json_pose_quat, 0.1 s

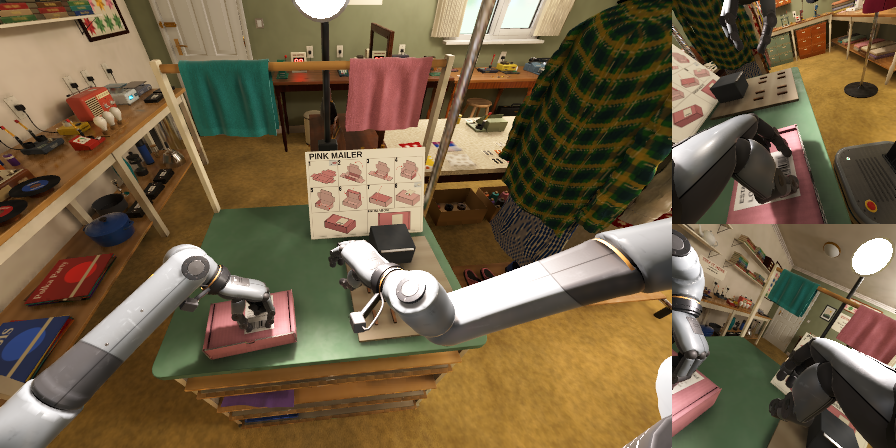R 461 -51 1002, 36 29 -89, 86 25 44, 27, tips 17 25 124, 25 69 125, 6 68 124, -15 69 121. L 426 150 870, -34 -5 -94, -29 95 6, 15, tips 17 -24 124, 25 -68 125, 6 -44 75, -13 -40 67. Base. Head -6 43. Camera 131 -9 1454, 73 -7 -68, -10 -100 0
{"right": {"position": [0.461, -0.051, 1.002], "rotation": [0.064, 0.567, 0.788, 0.231], "gripper": 0.027, "thumb": [0.017, 0.025, 0.124], "index": [0.025, 0.069, 0.125], "middle": [0.006, 0.068, 0.124], "ring": [-0.015, 0.069, 0.121]}, "left": {"position": [0.426, 0.150, 0.870], "rotation": [0.176, 0.151, -0.973, -0.003], "gripper": 0.015, "thumb": [0.017, -0.024, 0.124], "index": [0.025, -0.068, 0.125], "middle": [0.006, -0.044, 0.075], "ring": [-0.013, -0.040, 0.067]}, "base": [0.000, 0.000, 0.000], "head": [-0.099, 0.750]}

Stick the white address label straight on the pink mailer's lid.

{"right": {"position": [0.462, -0.051, 1.002], "rotation": [0.063, 0.567, 0.788, 0.231], "gripper": 0.049, "thumb": [0.017, 0.011, 0.124], "index": [0.026, 0.082, 0.125], "middle": [0.006, 0.082, 0.124], "ring": [-0.016, 0.082, 0.121]}, "left": {"position": [0.426, 0.154, 0.890], "rotation": [0.176, 0.151, -0.973, -0.001], "gripper": 0.033, "thumb": [0.016, -0.010, 0.124], "index": [0.027, -0.083, 0.125]}, "head": [-0.097, 0.750]}
